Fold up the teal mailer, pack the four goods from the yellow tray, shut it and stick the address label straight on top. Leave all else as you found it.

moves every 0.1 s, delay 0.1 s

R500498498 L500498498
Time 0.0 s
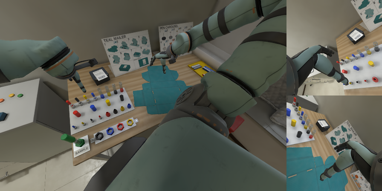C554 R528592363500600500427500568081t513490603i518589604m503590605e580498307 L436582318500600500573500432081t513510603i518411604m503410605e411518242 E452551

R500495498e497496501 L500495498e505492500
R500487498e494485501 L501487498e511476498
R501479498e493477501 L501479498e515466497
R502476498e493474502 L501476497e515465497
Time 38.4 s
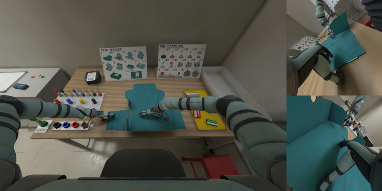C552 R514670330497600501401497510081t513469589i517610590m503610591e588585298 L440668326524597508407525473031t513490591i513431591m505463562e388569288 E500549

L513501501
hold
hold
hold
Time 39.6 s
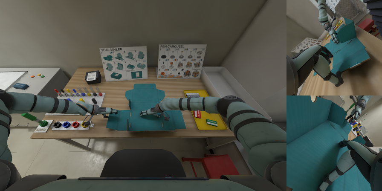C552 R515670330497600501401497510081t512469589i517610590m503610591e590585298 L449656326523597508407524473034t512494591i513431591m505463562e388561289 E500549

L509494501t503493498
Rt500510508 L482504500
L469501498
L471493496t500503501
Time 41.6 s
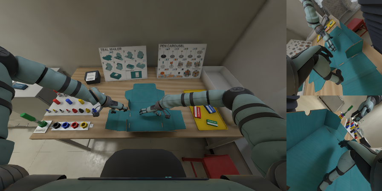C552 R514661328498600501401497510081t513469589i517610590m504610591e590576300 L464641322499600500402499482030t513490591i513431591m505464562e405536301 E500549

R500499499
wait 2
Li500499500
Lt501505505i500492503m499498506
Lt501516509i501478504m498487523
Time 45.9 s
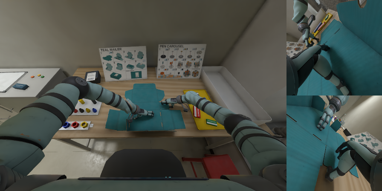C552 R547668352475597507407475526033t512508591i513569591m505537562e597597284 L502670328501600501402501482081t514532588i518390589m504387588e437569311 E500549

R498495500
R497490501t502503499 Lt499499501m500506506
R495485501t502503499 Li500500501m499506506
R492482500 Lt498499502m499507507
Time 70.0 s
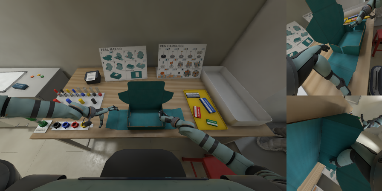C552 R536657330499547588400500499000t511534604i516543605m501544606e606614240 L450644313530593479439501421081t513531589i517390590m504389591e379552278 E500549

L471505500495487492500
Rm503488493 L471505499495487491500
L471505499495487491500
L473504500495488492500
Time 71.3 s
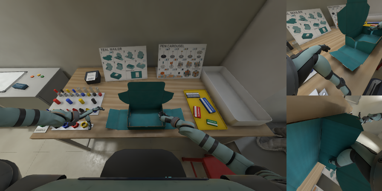C552 R536657330499547588400500499000t513534604i517543605m506544605e606614240 L429648314555581480466500406081t513529591i517393593m504391592e374552271 E500549

Lt500486508m500512509
Li500508503m500511506
Lt500496501i500503501
hold
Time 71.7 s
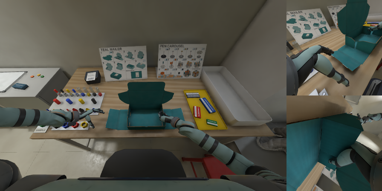C552 R536657330499547588400500499000t513534604i519543605m505544606e606614240 L429648314555581480466500406081t513512603i518410604m504407604e374552271 E500549

L501501500t499497501i500507501m500504500
L502515505t499492501i500510501m500509500
Rt507530483i498485492m500488492 L502530511t500490501m500512500
L502537514i500507500m500511500
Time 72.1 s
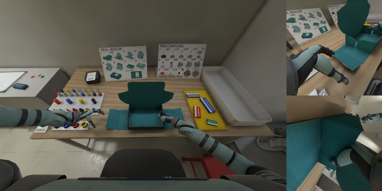C552 R536657330499547588400500499000t513534604i519543605m505544606e606614240 L429649315555581480466500406081t513510603i518415605m504412605e375555272 E500549

L504535513t500494500m500505500
Rm502490494 L510521507t500496501i500504501m500501500
L517506502t500489501i500507501m500503500
L521500499t500498500i500500501m499500501
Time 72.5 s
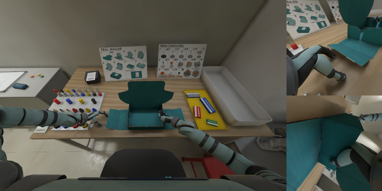C552 R536657330499547588400500499000t511534604i516543605m501544605e606614240 L432665320556581480466500406062t513499605i518424605m504424605e381567278 E500549

L521497499i500498500
L515484499m499498501
L509469499t500502500i500498499
L511464499
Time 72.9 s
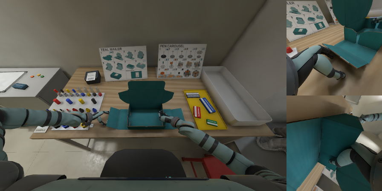C552 R536657330499547588400500499000t511534604i516543605m501544605e606614240 L439663320555581481466500406059t513496605i518425606m503425605e380567277 E500549

L516466499
L516474500504504502500
Rt508529484i500483491 L515481500509508504500
L513486500511510505500
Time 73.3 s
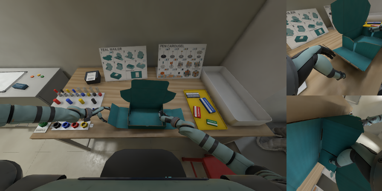C552 R536657330499547588400500499000t512534604i516544605m501543605e606614240 L444649321553582481464502407060t513497605i517424605m503424606e377560275 E500549

L513489500512510506500i501500500
L512490500513510506500
Rt506529484i498484492m503491495 L511491500514511505500
L511493501514512504500
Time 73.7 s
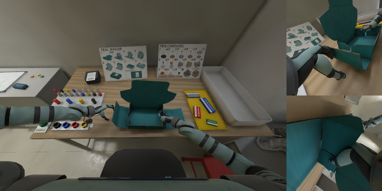C552 R536657330499547588400500499000t513534604i519544605m501543605e606614240 L449644321543590490450515415060t513497605i517424605m503424606e375562271 E500549

L512494501513512504500
Rm500489493 L511495501513511503500i502500500
L511495501514511503500
L511495501514511503500
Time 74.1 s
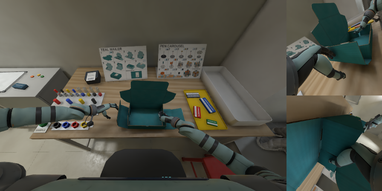C552 R536657330499547588400500499000t513534604i516544605m505543605e606614240 L454642322537593502435528430060t513497605i517425605m503424606e375565270 E500549

L510496501513512502500
L510497502513512501500
L511498503513512501500
L511498503513512500500
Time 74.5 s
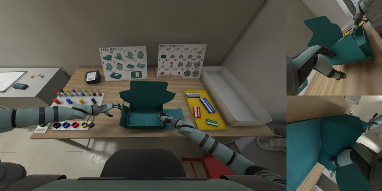C552 R536657330499547588400500499000t513534604i516544605m505543605e606614240 L458641324536592515423539450060t513497605i518425605m503424606e376567271 E500549

L510498503513512500500i500498501
L510498503514512500500
L511498504514512500500i500498500
L514499504512512499500
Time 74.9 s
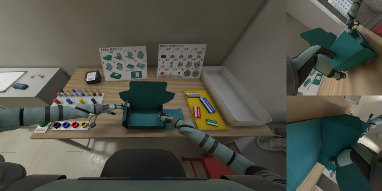C552 R536657330499547588400500499000t513534604i516544605m505544605e606614240 L462640326540587527416547474060t513497605i518425606m503424606e379570274 E500549

L515499504511513498500
L516499505512513498500i499498500
L517500505512513498500
L520504504510511498500
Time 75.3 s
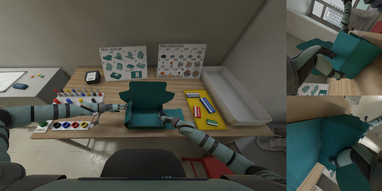C552 R536657330499547588400500499000t513534604i516544605m505544605e606614240 L469640328549580534414552500060t513497605i518424606m503424606e383573279 E500549

L523509503508508500500
L524514501506504505500i500499499
Rt506529484i500484492m500487493 L523517499503499510500
L517516498503496513500
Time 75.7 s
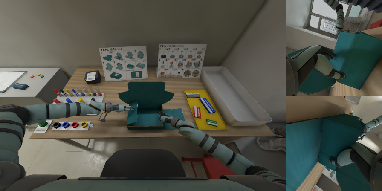C552 R536657330499547588400500499000t513534604i516544605m505544605e606614240 L477644330554576537416551517061t513497605i517424606m503424606e390579284 E500549

L509515498505496515500i501500500
Ri498485493m502490495 L501516496505497511500i501501500
L497517494505498506500
L495518493506499503500i501502501
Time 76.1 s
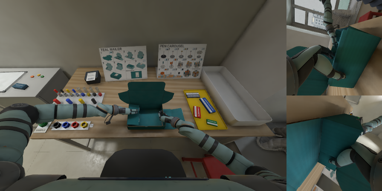C552 R536657330499547588400500499000t512534604i519544605m502544605e606614240 L482653329536582545407532516061t513497605i517423605m503424606e393581286 E500549

Ri497486493m501489493 L494518493506500501500
L496511495504500500500i502502501
Rm500487492 Li502502500
Ri500484492m499486492 Li501502500
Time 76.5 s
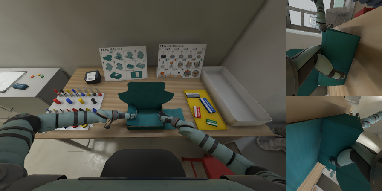C552 R536657330499547588400500499000t513534604i516544605m506544605e606615240 L480660327534579551406529518061t513497605i518423605m503424606e392589280 E500549

Li501502500
L501500500i500502500
Rm501488493 L501505501500501500500
L501509501500502499500i500502500
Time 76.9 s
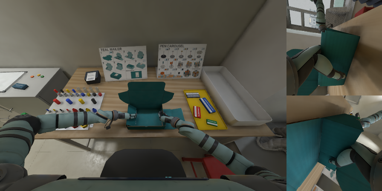C552 R536657330499547588400500499000t512534604i517544605m503544605e606615240 L480660327534579552406529518061t513497605i518424605m503424606e392589280 E500549

L501508501
L501509501
L502510501
L502511502502500501500
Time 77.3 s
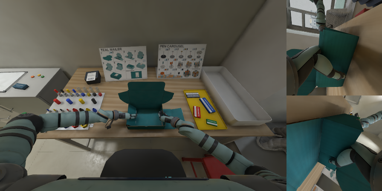C552 R536657331499547588400500499000t513534604i517544605m503544605e605615241 L480661327535579549406530519060t513497605i518425605m503424606e393589282 E500549

L502512502
L502513502504499500500
hold
hold
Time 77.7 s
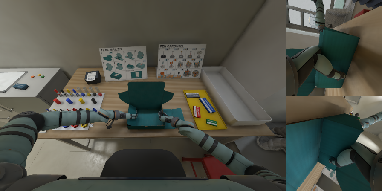C552 R536657331499547588400500499000t513534604i517544605m503544605e605615241 L481662328533581548406529517060t513497605i518425605m503424606e394589284 E500549

Li500500501
hold
Li499499500
hold
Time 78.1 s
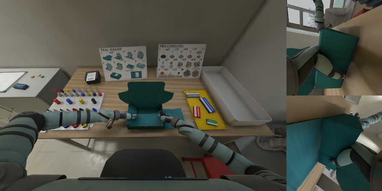C552 R536657331499547588400500499000t513534604i517544605m503544605e605615241 L481662327533581548405528517060t513497605i518425606m503424606e394589284 E500549

hold
hold
L498508502504499501500t500497500i500503500m500504500
L496508502504497504500t500496500i500504500m500505500
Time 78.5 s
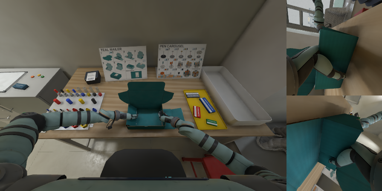C552 R536657331499547588400500499000t513534604i517544605m503544605e605615241 L481663327533581549405528517060t513497605i517425605m503424606e394589283 E500549

L494507502504496505500i500504500m500505500
L494507502503496505500t500497500i500504500m500505500
L495506502503497504500t500497500i500499500m500505500
L495505502504499502500t500497500m500505500
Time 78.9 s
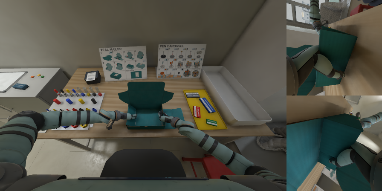C552 R536657330499547588400500499000t513534604i517544605m503544605e605615241 L479663327522583551402519512052t513493605i517428605m503430606e394588284 E500549

L495505502504499501500t500496500m500505500
L495504502503498502500m500501500
L495502502503498503500t500496500
L494500501503497505500t500496500
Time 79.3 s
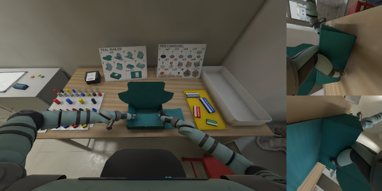C552 R536657330499547588400500499000t513534604i517544605m503544605e605615240 L478663328516584552401513508047t513490605i517426605m503434606e394587284 E500549

L494498501502496506500t500496500
L495496501502496505500t500496500
L497496501501498503500t500496500
L498498500t500496500
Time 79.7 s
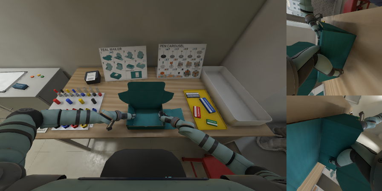C552 R536657330499547588400500499000t513534604i517544605m503544605e605615240 L476662328505584554400504503044t513485605i517426605m503432606e394585285 E500549

Lt500496500
Lt499496500
L500498500t499496500
Lt500496500
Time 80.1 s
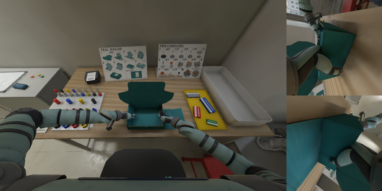C552 R536657330499547588400500499000t513534604i517544605m503544605e606615240 L476662328504584554400503503039t513481605i517426605m503432606e394585285 E500549

Lt500495500
Lt500496500
L500498499t500496500
Lt500496500
